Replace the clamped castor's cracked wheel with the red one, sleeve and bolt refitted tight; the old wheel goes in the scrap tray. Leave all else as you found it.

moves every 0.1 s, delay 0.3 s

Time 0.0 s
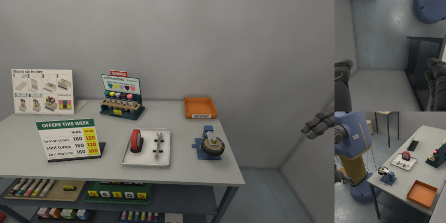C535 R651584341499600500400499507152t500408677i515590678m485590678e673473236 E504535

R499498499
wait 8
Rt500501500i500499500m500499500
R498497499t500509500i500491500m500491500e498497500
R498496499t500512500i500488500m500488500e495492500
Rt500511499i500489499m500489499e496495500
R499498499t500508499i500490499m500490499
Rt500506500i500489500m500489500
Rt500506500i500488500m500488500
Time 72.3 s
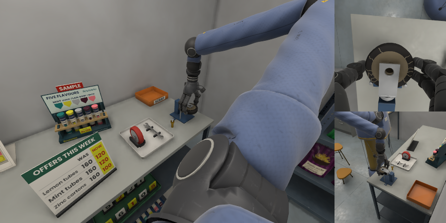C534 R537616437500600500428500431092t500440676i515555678m485555678e612491368 E438534

R517497481
R518494480
R517489481
R512477486
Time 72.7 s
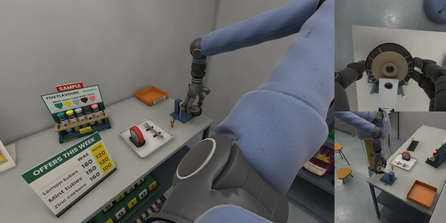C534 R542616431500600500428500431092t500440676i515555678m485554678e616488362 E438534

R504464494
R495461504
R488467512
R478480522
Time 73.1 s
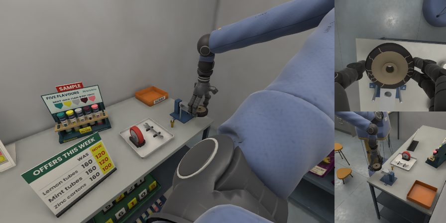C534 R548609425499600500428500431092t500440676i515555678m485554678e621483352 E438534

R470490531
R464496537
R462498538501499499500
R462498538
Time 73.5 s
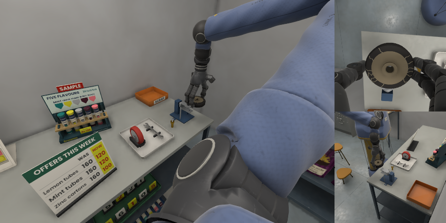C534 R542598432499600500428500431092t500440676i515555678m485554678e616479354 E438534

R462498537501499500500
R464498536
R465498535e470524537
R470498531e473525533
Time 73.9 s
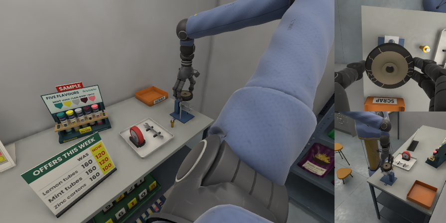C534 R526597449500600500428500430092t500440676i515555678m485554678e603482371 E438534

R474499527
R476497525501499500500
R476497524
R476497523
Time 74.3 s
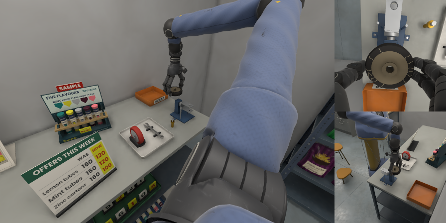C534 R512597463500600500429500430092t500440676i515555678m485554678e589490385 E438534

R477498523
R477498523
R478497523501499501500
R478497523e462497512
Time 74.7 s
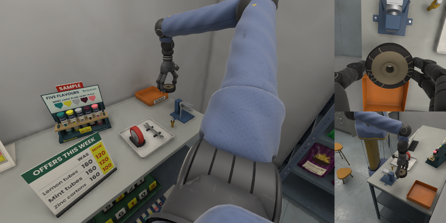C534 R501597475501600499429500429092t500440676i515555678m485554678e576491394 E438534

R477497524e454490508
R475497524e447487506
R474497525e447492506
R474497526e444495506
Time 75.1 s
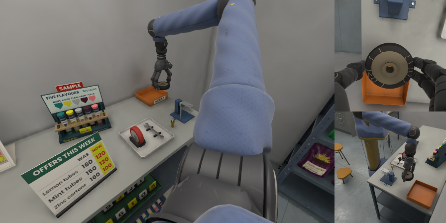C534 R491598485500600499430500429092t500440676i515555678m485554678e560490399 E438534

R474497528e440498504
R472497529501499501500e438503504
R473501528e445514508
R476506526
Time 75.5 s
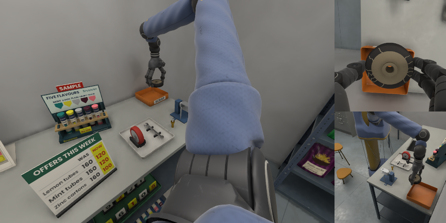C534 R480598497500600499430500429092t500440676i515555678m485554678e537484400 E438534

R482513520
R489519513
R495525505
R499527500
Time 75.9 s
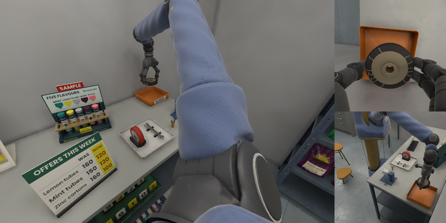C534 R469600510500600499431499428092t500440676i515555678m485554678e514488403 E438534

R501523498
R501516498
R501507498501500500500
hold
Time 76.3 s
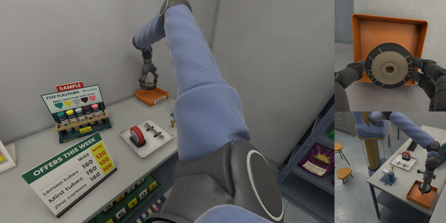C534 R466612512500600499431500428092t500440676i515555678m485554678e510496406 E438534

hold
hold
hold
R502504498
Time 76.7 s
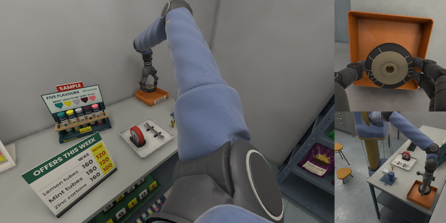C534 R466616512500600500431500428092t500440676i515555678m485554678e511498407 E438534

R503511498
R504517499
R504521499
R504522499
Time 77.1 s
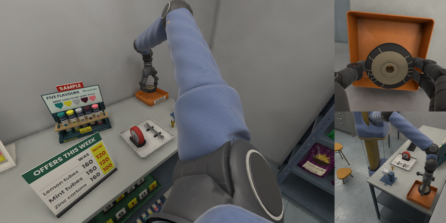C534 R467618512500600500431500428092t500440676i515555678m485554678e511498407 E438534

R502520498
R500515498
R500510498
R501505498
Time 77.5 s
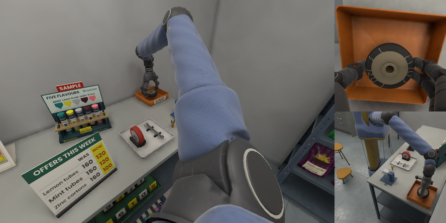C534 R468628512500600500431500428092t500440676i515555678m485554678e512503409 E438534

R501502498t500519499i500484499m500485499
R501500498500499500500t500507500i500495500m500495500
Rt500499500i500501500m500501500
Rt500498500i500502500m500502500
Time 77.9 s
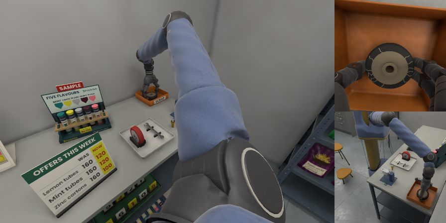C534 R468633512500600500431500428092t500440676i515555678m485554678e512506411 E438534

Rt500497500i500503500m500503500
Rt500497500i500504500m500504500
Rt500497500i500505500m500505500
Rt500500501
Rt500501500i500502500
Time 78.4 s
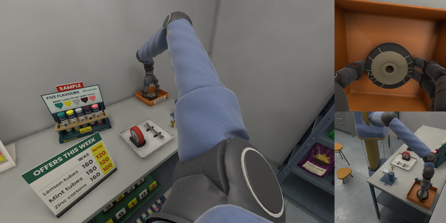C534 R468633512500600500431500427098t500437676i515558678m485557678e512507411 E438534

hold
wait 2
R500488498t500499500i500502500m500502500
R500477498
R500464498
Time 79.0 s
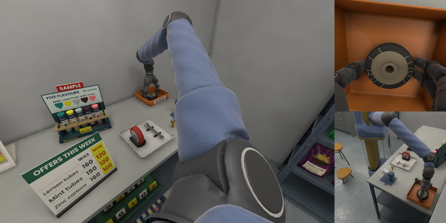C534 R468633512500600500431500427103t500436676i515562678m485561678e512507411 E438534

R500456498
R500452498
R501453498
R505458495
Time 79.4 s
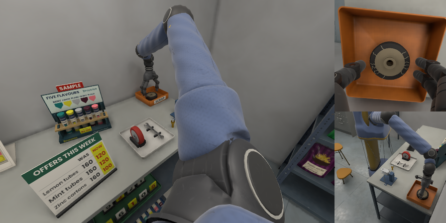C534 R468623512500600500431500427105t500436676i515563678m485563678e513502409 E438534

R508463490500500500500
R516471481
R522479474t500496500i500503500m500504500
R527487470t500492500i500507500m500508500e537491495
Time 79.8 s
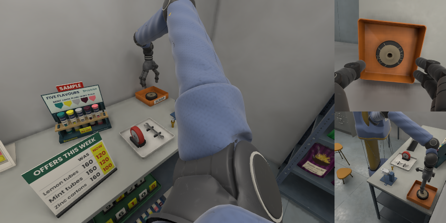C534 R469604511500600500431500427105t500436676i515563678m485563678e513492405 E438534

R528493468m500507500
R530497468
R530497467i500502500e532487489
R529497466e524479483
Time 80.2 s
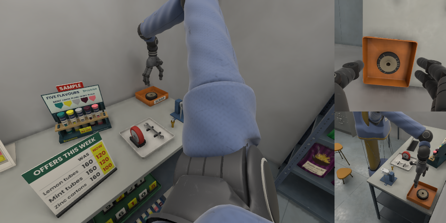C534 R478596501499600501431500427115t500430677i515568678m485568678e528482400 E438534

R531496464e523477481
R533496462e531484482
R535497462e537491484
R535498462e537495484
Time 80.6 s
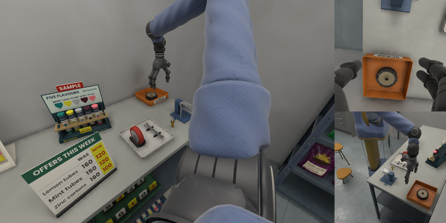C534 R491596487500600501431500427120t500428677i515570678m485570678e545474393 E438534

R533497462e536495482
R530497461499498501500e536495480
R525497461499496502500
R519498461499493504500
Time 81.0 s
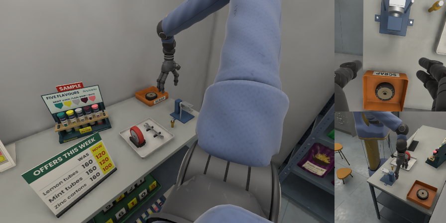C534 R506596471499600501431500428120t500428677i515570678m485570678e563467383 E438534

R512499461499489507500
R503499460499485511500
R494500460499481514500
R486501460500477516500
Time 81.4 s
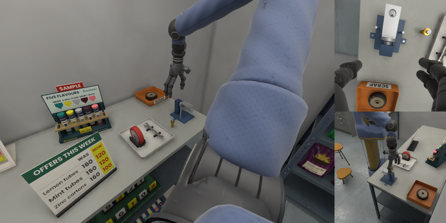C534 R515596455494600501437497422120t500428677i515570678m485570678e580464372 E438534

R477502460500474519500
R470503461499471521500e532526495
R466504462499468522500
R463504462499467523500
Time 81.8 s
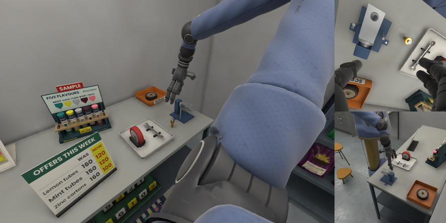C534 R511596438474596496466487407120t500428677i515570678m485570678e599468361 E438534

R462504462499468524500
R463505462499468524500
R465507465500470522500
R468510469500474520500
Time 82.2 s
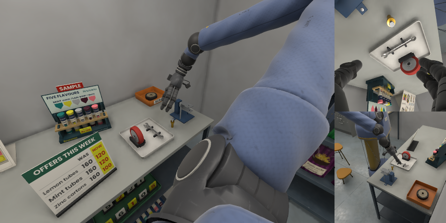C534 R495598421450584477517483403120t500428677i515570678m485570678e611479361 E438534

R472515473499479516500
R479521479499485511500
R485526485499491507500
R490530489
